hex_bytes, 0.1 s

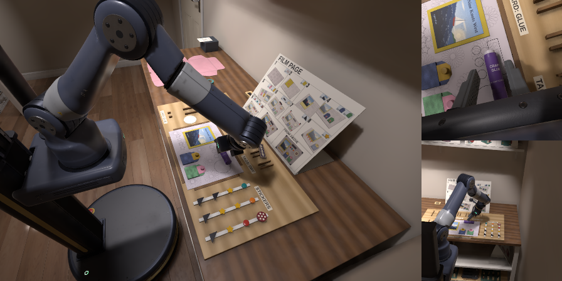R 59 519 476, -20 82 53, 94 0 35, 40. Base. Camera 594, 1 72 70, 100 -1 0

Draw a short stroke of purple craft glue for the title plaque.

7C77FF851800800800A1F800800800
